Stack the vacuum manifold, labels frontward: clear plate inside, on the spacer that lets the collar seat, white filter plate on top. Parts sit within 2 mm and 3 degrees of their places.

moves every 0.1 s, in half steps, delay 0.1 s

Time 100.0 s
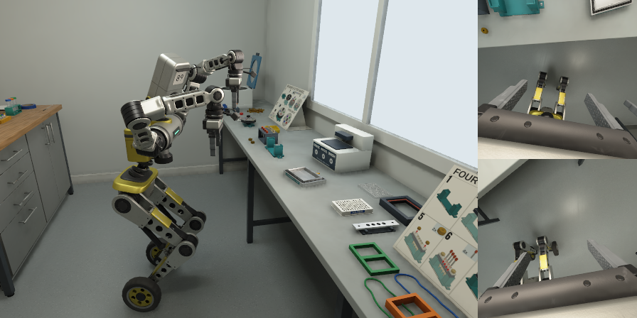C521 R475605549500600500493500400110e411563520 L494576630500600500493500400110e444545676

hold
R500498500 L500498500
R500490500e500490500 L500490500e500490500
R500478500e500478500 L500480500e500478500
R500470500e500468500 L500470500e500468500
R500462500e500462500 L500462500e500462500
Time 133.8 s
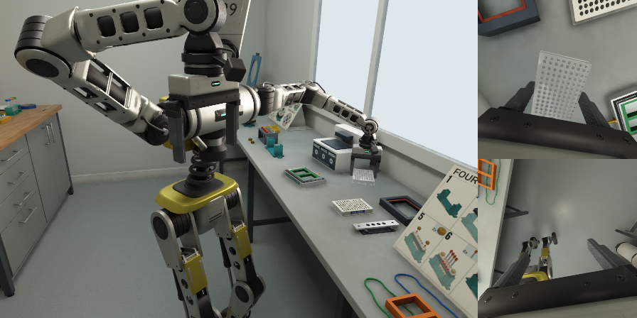C521 R486547382500600500434500425110e417506398 L628637561501600500406501533082e568554588

L470500517499538502500e473502520
Re502502501 L471500515499538502500e473506520
L471500515500536500500
L473500516500536500500
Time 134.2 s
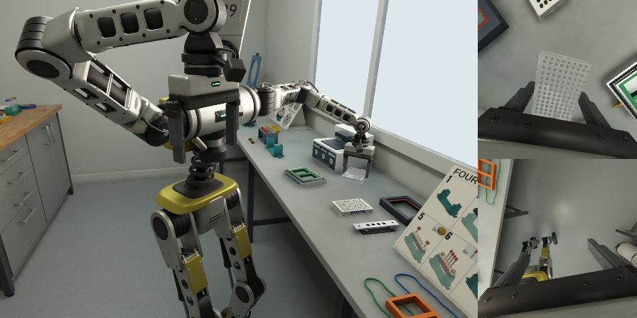C521 R486547382500600500434500425110e417506398 L622637565500600500419500559082e562554593

L472500517500538500500
L470500517500538500500
L470500517500538500500
L471500515500536500500e469502514
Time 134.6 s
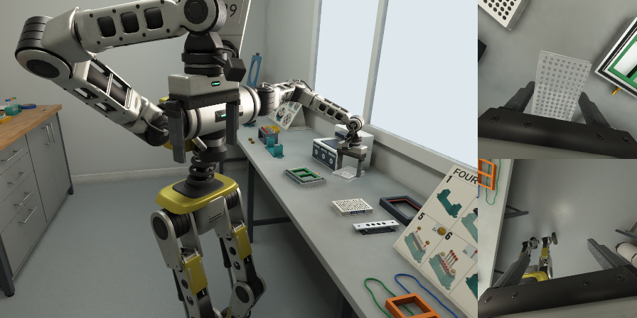C521 R486547382500600500434500425110e417506398 L615637568500600500439500579082e556554597

L471500515500536500500e471506515
L471500515499538502500
L470500517499538502500
L471500515500538500500
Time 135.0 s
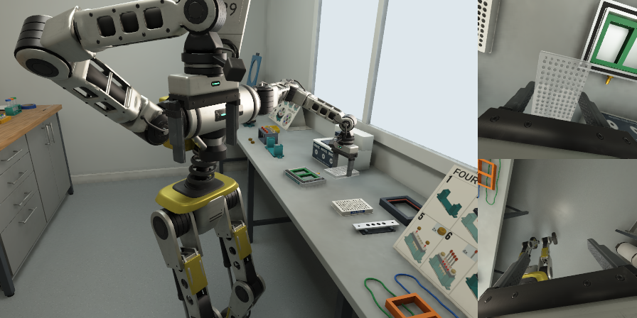C521 R486547382500600500434500425110e417505398 L609637572500600500464500593082e549554600

L471500515500538500500
L469500514500536500500
L469500514500536500500e465498512
L469500514500538500500e466502510
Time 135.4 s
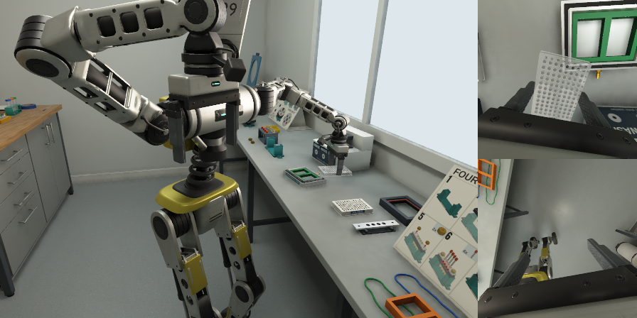C521 R486547382500600500434500425110e417506398 L602637575500600500492500600082e543553603

L471500515500538500500
L471500515500538500500
L469500514499538502500
L469500514499538502500
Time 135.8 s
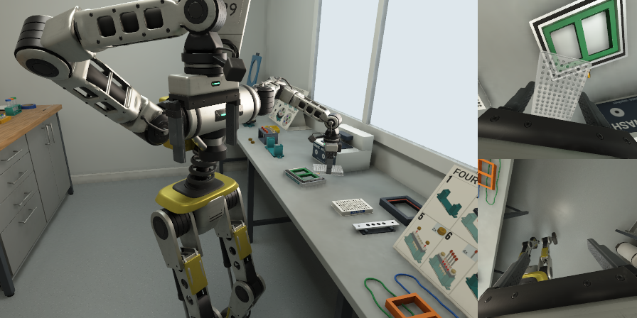C521 R486547382500600500434500425110e417506398 L595637579500600500521500598082e536552605

L471500515498538499500
L471500515500536500500e465498508
L469500514500536500500
L470500512500538500500
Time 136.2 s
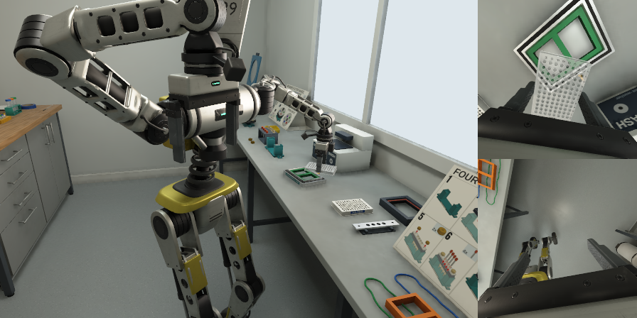C521 R486547382500600500434500425110e417505398 L589637582500600500547500588082e530551606

L470500512500538500500
L469498514500538500500
L469500514500538500500
L469500514500536500500e469494501
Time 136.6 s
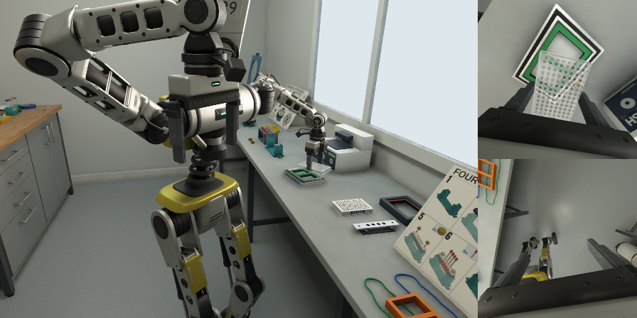C521 R486547382500600500434500425110e417505397 L582637585500600500571500571082e523548607

L470500512499536502500e469496501
L470500512499538502500
L474506512500534500500
L478514509500526500500
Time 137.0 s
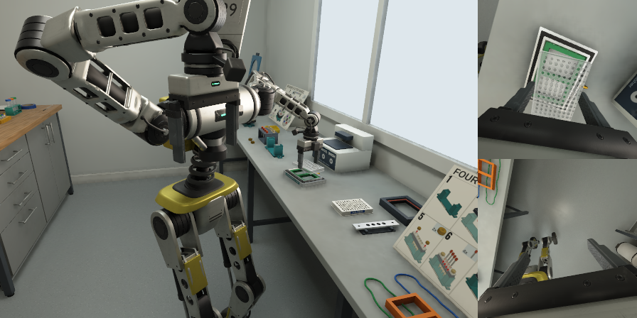C521 R486547382500600500434500425110e417506398 L576637587500600500586500551082e517546607

L487518505500516500500
L494516504
L499510502500502500500
hold
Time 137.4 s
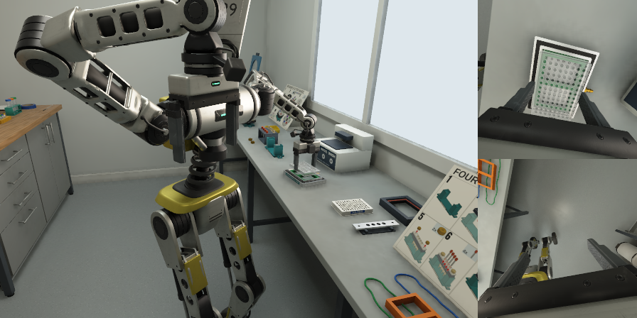C521 R486547382500600500434500425110e417506398 L573640589500600500592500539082e516546607

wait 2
L500502500
L501506498
L501510498
L501512498499502497500
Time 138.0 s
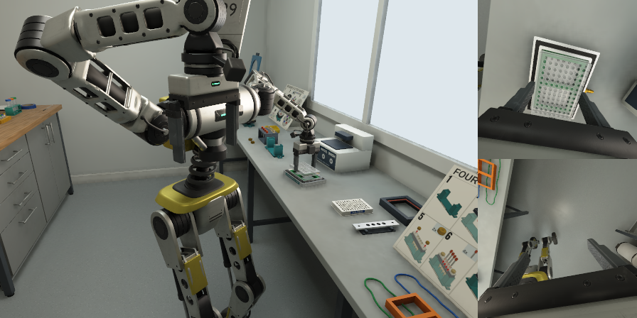C521 R486547382500600500434500425110e417506398 L573641589500600500592500539082e516546607

L500510500
L500510500e497510501
L500510500
L500510500
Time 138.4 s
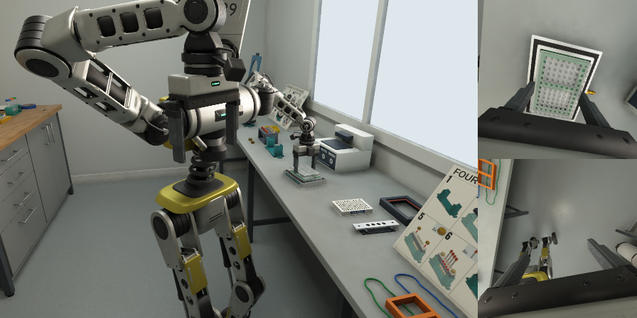C521 R486547382500600500434500425110e417506398 L573644589501600500593499538082e516547607

hold
L500502500
hold
hold
L500502500
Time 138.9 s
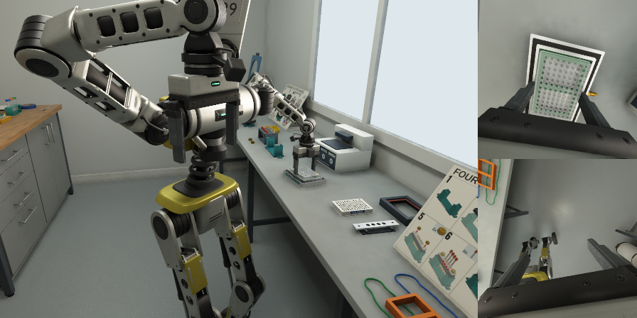C521 R486547382500600500434500425110e417505398 L573645589501600500593499538082e517548607

L500504500
hold
L500502500499500502512
hold
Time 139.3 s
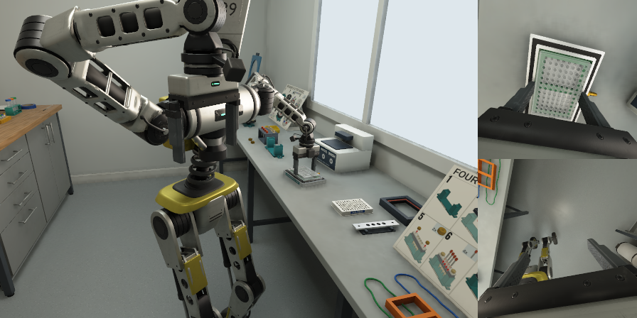C521 R486547382500600500434500425110e417505398 L573645589501600500593499538083e517548607

hold
hold
hold
L500492500
L500484500
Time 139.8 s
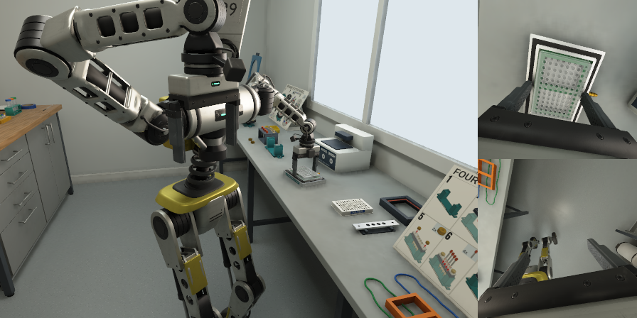C521 R486547382500600500434500425110e417505398 L573645589500600500593500538094e518548607

L500474500
L500466500
L500468500
L500476500
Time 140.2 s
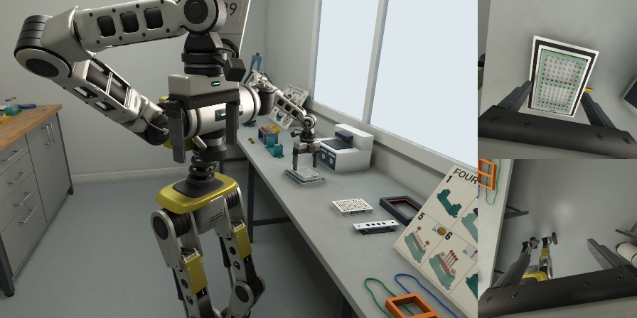C521 R486547382500600500434500425110e417505398 L573639589500600500593500538094e516546607

L500488500
L500496500
hold
hold
L508500493500500500460e506510501
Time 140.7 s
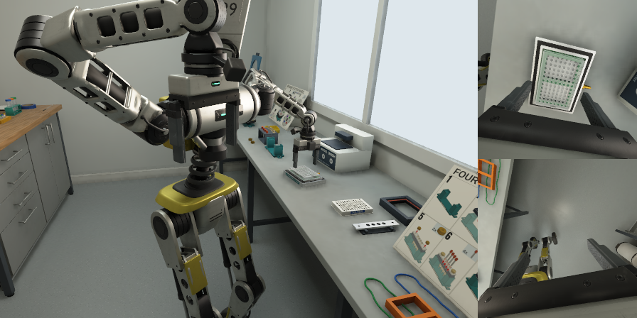C521 R486547382500600500434500425110e417505398 L573637589500600500593500538094e514544607

L520500485500502500460
L540498472500502500467
L557496461500504500500
L570496447500504500500e575520496
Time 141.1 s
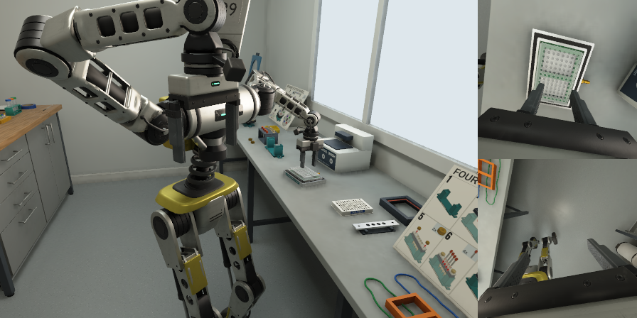C521 R486547382500600500434500425110e417505398 L578636585500600500593500537044e519546607

L576496439500504500500e585522490
L580494434501506498500e587520484
L578494431501506498500e589518476
L576496430500506500500e590514470
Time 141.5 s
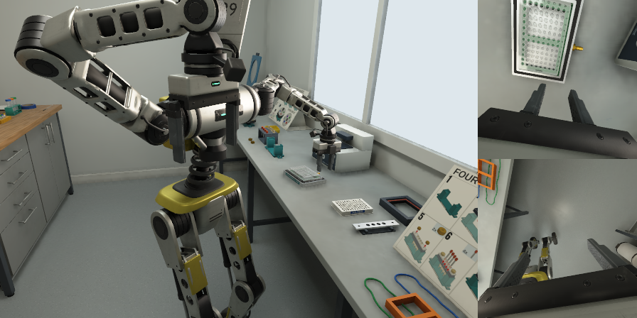C521 R486547382500600500434500425110e417505398 L594635572500600500594500534044e537550605

L573496426500506500500e589512463
L571494425500506500500e585510456
L569494425500504500500
L567496421500504500500
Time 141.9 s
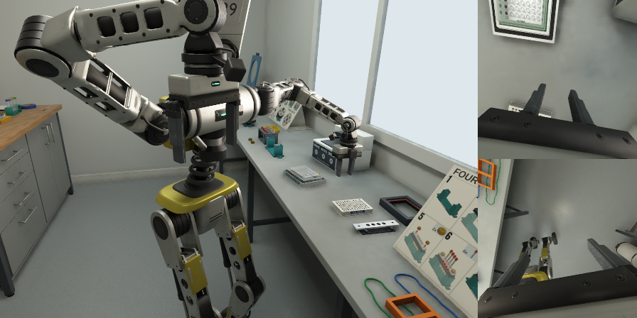C521 R486547382500600500434500425110e417506398 L610634556500600500596500529044e556553596

L564496417501506498500
L561496418501506498500
L559494418500506500500
L557494414498506499500
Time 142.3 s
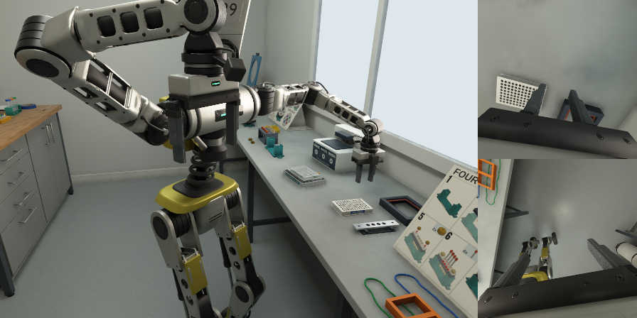C521 R486547382500600500434500425110e417506398 L624633538500600500597500526044e573554583

L556494411498506499500e553498421
L553496412501506498500
L550496415501504498500
L536504429500504500500
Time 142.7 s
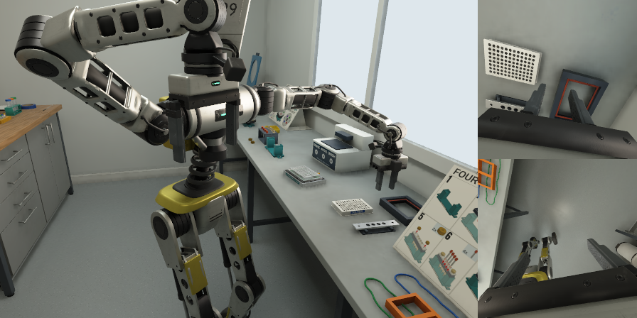C521 R486547382500600500434500425110e417505398 L636632519500600500598500521044e585555565

L528510447
L517514468
L506516487
L501510498
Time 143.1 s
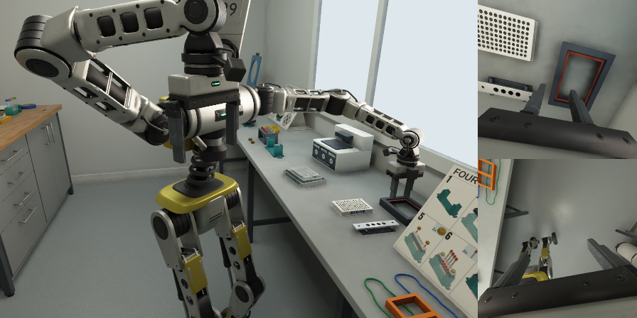C521 R486547382500600500434500425110e417506398 L642634506500600500598500520044e589557551

hold
L500500500500502500500
hold
hold
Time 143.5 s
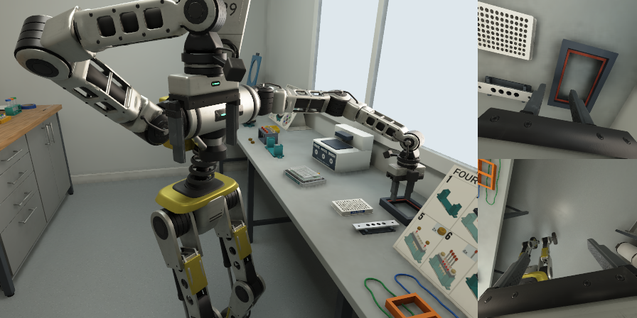C521 R486547382500600500434500425110e417506398 L642635506500600500598500519044e589558550

L499512506
L497526512
L497542516
L498550514
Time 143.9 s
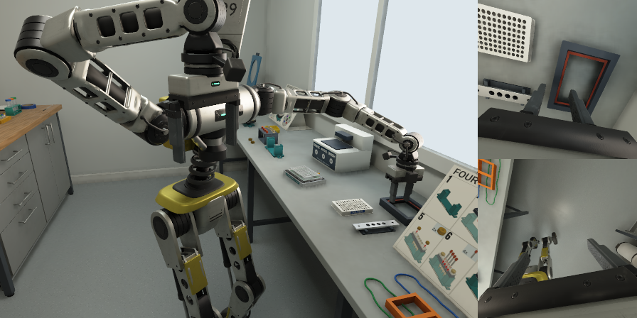C521 R486547382500600500434500425110e417506398 L642638507500600500598500519044e589559550

L498544508
L499530502
L500514500
hold
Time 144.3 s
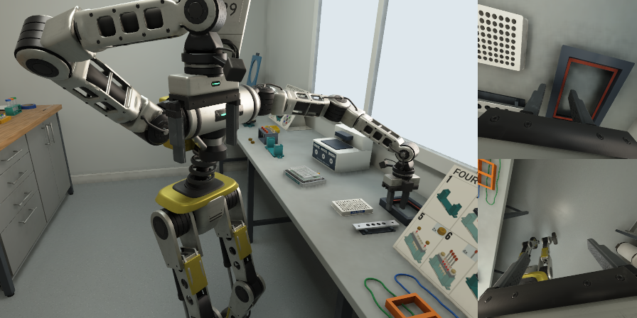C521 R486547382500600500434500425110e417506398 L641647509500600500598500519044e589563549

hold
L500500500501500498460
L500500500501500498460
L500500500500500500460
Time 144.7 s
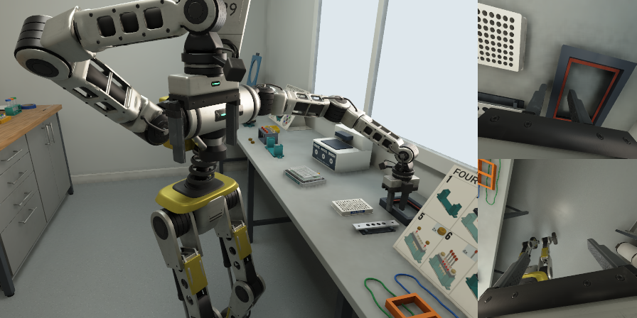C521 R486547382500600500434500425110e417506398 L641648509500600500598499519025e589563549

hold
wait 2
L500488500
L499472502
L499448502
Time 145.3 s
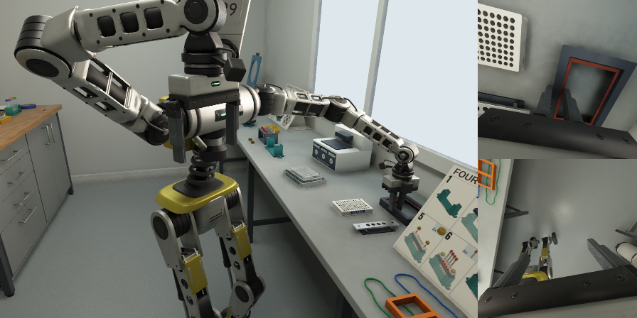C521 R486547382500600500434500425110e417506398 L641647509500600500598500519021e589563550

L496430509
L490428531
L481440553500498500500
L471454575500496500500
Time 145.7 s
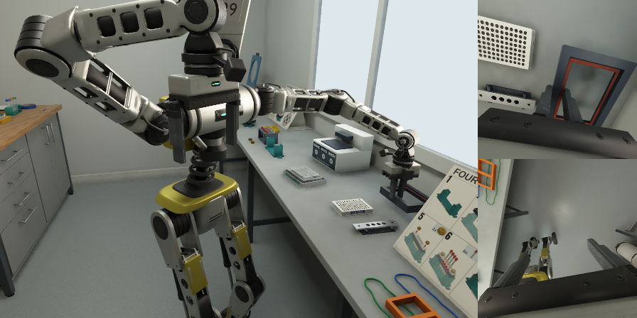C521 R486547381500600500434500425110e417506398 L640634512500600500598500519021e588557557

L461466590500494500500
L455472594500494500500
L450472591500494500500
L445470587500496500500
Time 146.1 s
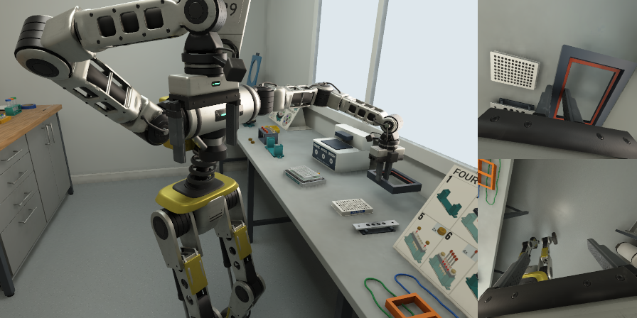C521 R486547382500600500434500425110e417506398 L632626531500600500597500523021e578554576

L442470585500496500500
L436470583500494500500
Re500500500 L433470579500494500500e415508561
L427474574502494501500e412514553
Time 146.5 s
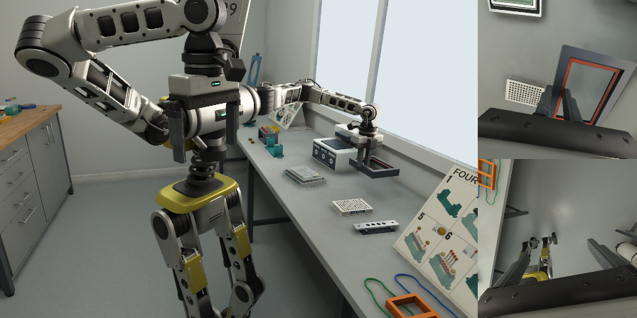C521 R486547382500600500434500425110e417506398 L620619550501600500596499526021e562553592

L423480568e410510545
L418488565500496500500e401502541
L413494561500494500500e395502534
L409498556499494502500e393506524
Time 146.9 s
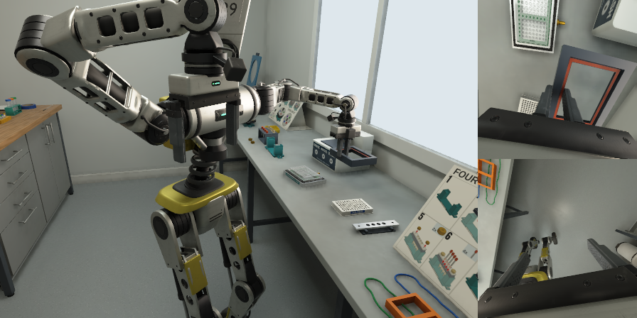C521 R486547382500600500434500425110e417506398 L603615565501600500595499530021e541555603

L407502551499494502500e390502516
L408516545500494500500e393500506
L410530539502494501500e401498499
L417546529500496500500e415482493
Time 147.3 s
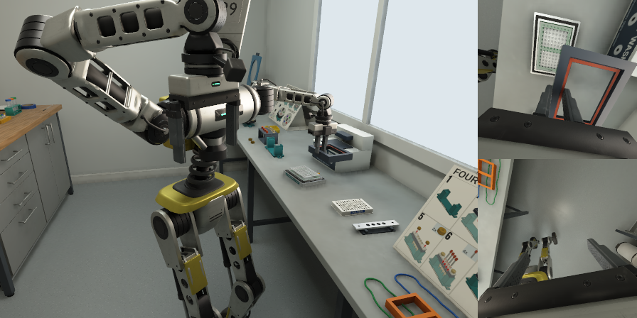C521 R486547382500600500434500425110e417505398 L583617577500600500594500534021e517555607

L422556525500496500500e429460491
L432556521500496500500e460444490
L448552515500496500500e486446493
L472538509e504462497
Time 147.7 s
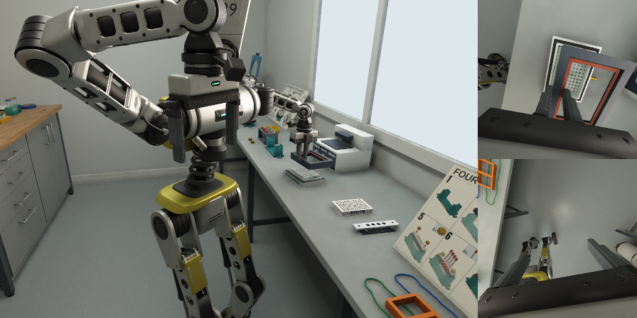C521 R486547382500600500434500425110e417506398 L566628583500600500593500537021e502548606

L487524505e512482499
L495512502e504494500
Le503500499
hold
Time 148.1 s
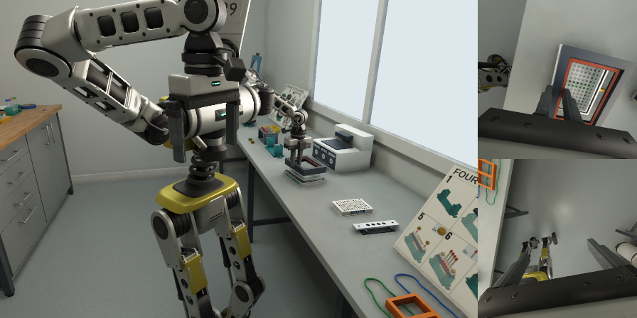C521 R486547382500600500434500425110e417506398 L562635585500600499593500538021e503543606

L503496499501500498500
hold
L500500500
L500504500e509494500
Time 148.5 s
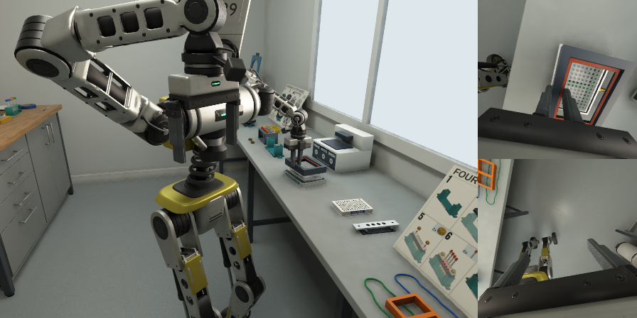C521 R486547382500600500434500425110e417506398 L562634584500600500592500538021e503543606

L500508500501498498500e513490500
L500508500e513490500
L500508500e518488500
L500508500e518488500
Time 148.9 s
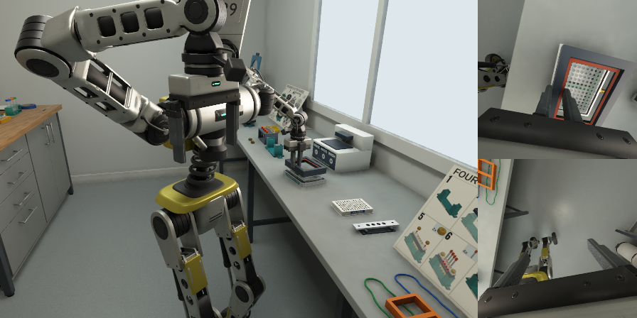C521 R486547382500600500434500425110e417506398 L562636584501600500592499539021e506541606

L500508500e518488500
L501508498e518490500
L500508500e516494499
L499508502e519492498
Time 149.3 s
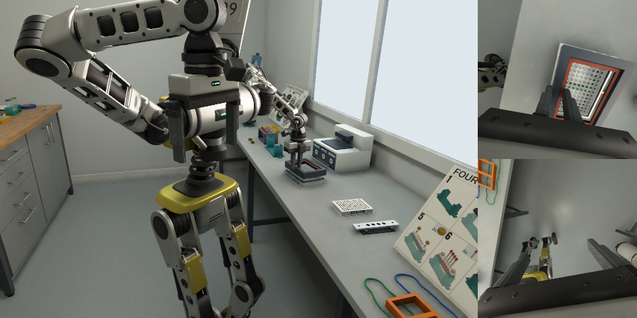C521 R486547382500600500434500425110e417505398 L562638584501600500592499539021e510538606

L500508500e516492499
L500508500e516494499
L500508500e516490499
L500508500e519492498
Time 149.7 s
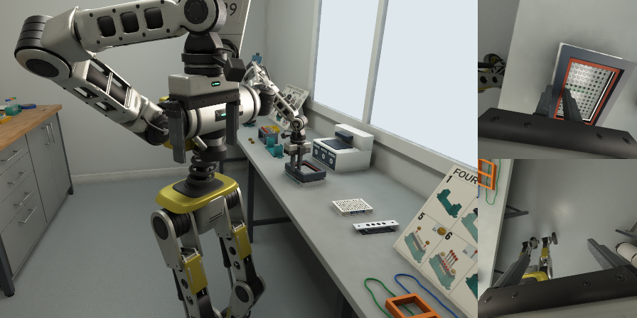C521 R486547382500600500434500425110e417506398 L562641584501600500592499539021e513537606

L500508500e516492499
hold
hold
hold
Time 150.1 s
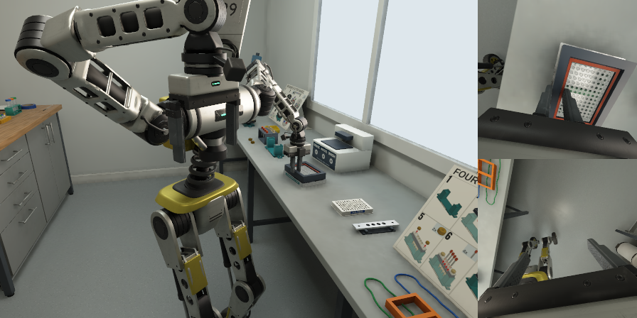C521 R486547382500600500434500425110e417506398 L562642584501600500592499539021e517535606

Le508494497
L500500500
hold
L500502500502500501513
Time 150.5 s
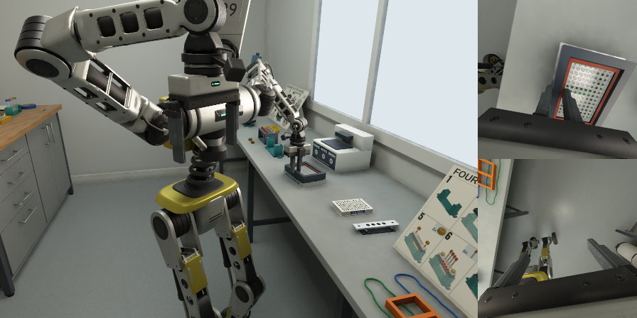C521 R486547382500600500434500425110e417506398 L562642584501600500592499539021e518534605

hold
hold
hold
L500498500
L500492500
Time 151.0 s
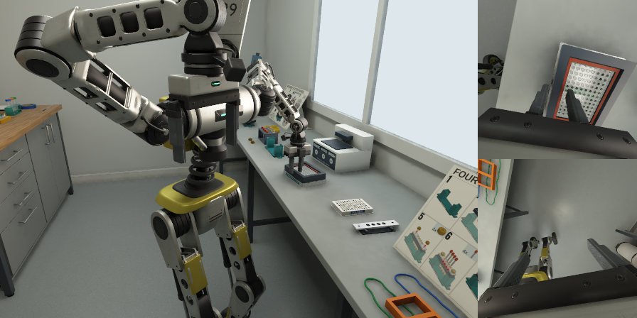C521 R486547382500600500434500425110e417506398 L562643584500600501592499539034e518534605

L500484500
L499474502e497470492
L499466502e502456487
L501468498e501464489
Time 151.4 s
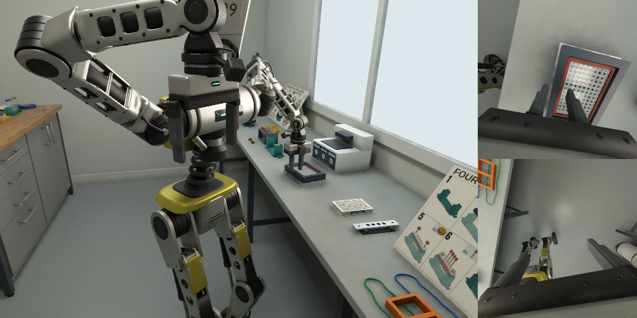C521 R486547382500600500434500425110e417506398 L562639584500600501592499539034e517531605

L501476498
L500486500
L500496500
hold
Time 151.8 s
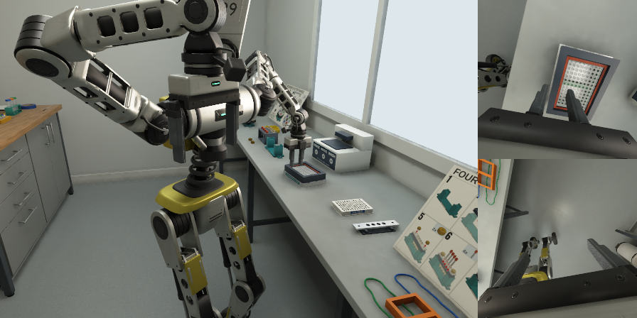C521 R486547382500600500434500425110e417505398 L562634584500600501592499539034e517526603

hold
L512500499500496500540
L524500496500490500540
L546500493500482500540
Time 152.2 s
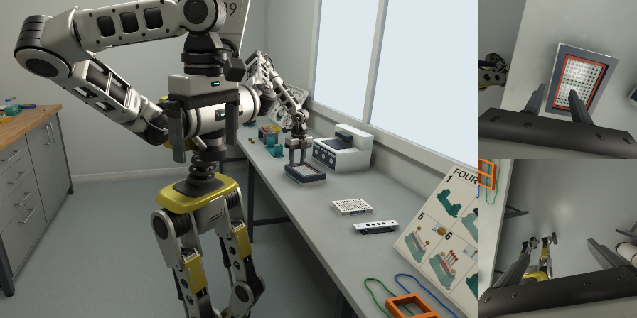C521 R486547382500600500434500425110e417505398 L564634584500600501591500541060e517526603

L564500491500474500526
L577500483500468500500e553532505
L584500478500464500500e558536503
L584500473501462498500e566534496
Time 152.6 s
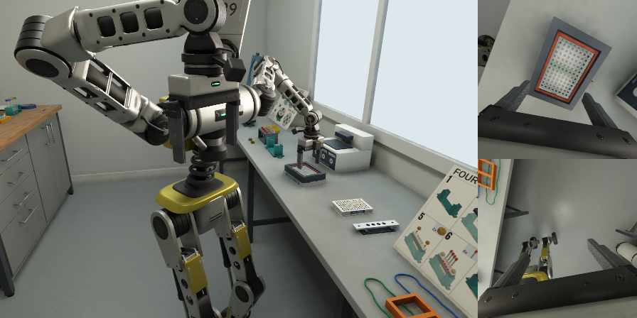C521 R486547382500600500434500425110e417506398 L578634581500600500581500559100e527531604

L583502466501462498500e565532493
L578502457500464500500
L574500451500464500500
L565500443500464500500
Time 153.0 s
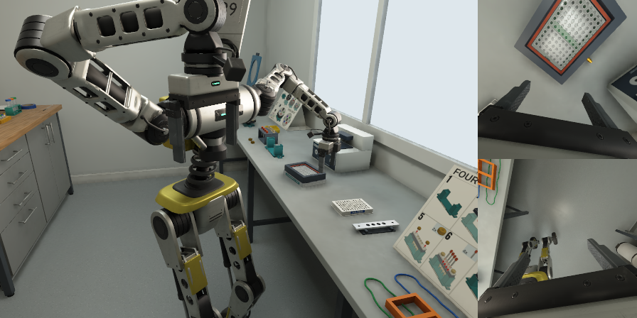C521 R486547382500600500434500425110e417505398 L596634572500600500561500579100e541538602

L558500435501464498500
L549500426501462498500
L540500421500462500500
L529500416500464500500
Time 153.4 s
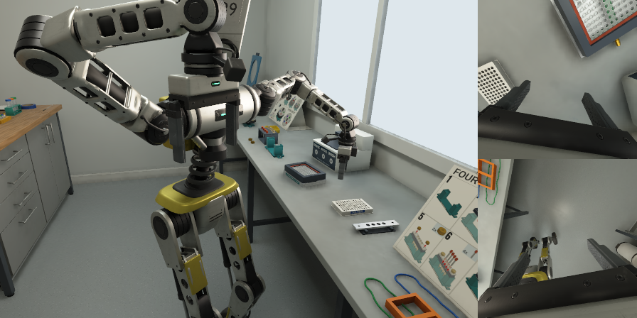C521 R486547382500600500434500425110e417505398 L608634557500600500537500593100e555545597

L519500414501464498500
L509500411501462498500
L502500412500462500500
L496498412500464500500
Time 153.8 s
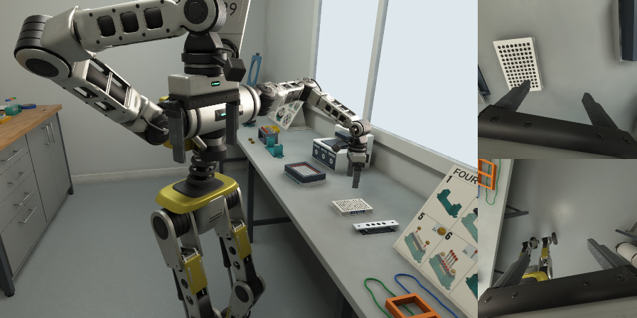C521 R486547382500600500434500425110e417505398 L611634538500600501509499600100e566551589

L490500413500464500500
L489506426498468499500
L490514446500476500500
L493518468500486500500
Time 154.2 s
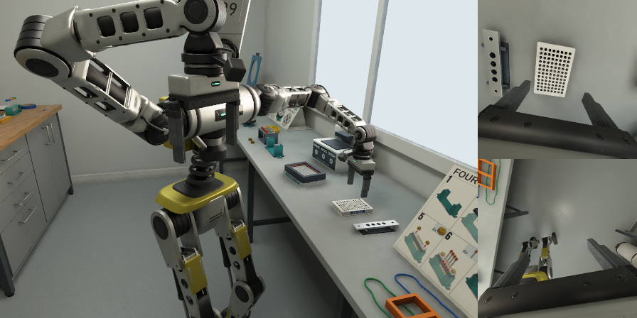C521 R486547382500600500434500425110e417505398 L609635521500600500485500599100e574557581

L498518486
L499510497
hold
hold
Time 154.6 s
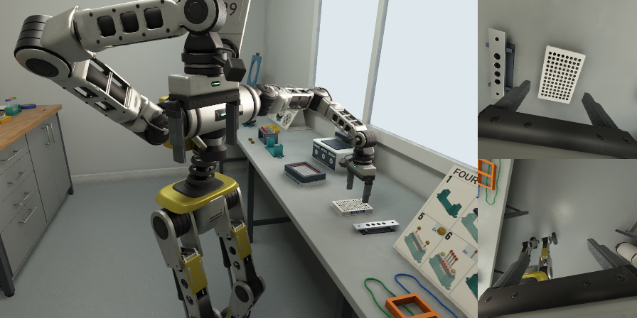C521 R486547382500600500434500425110e417505398 L608638518500600500481500598100e576559578

hold
L496508500
L491518500
L489530499
L489538499
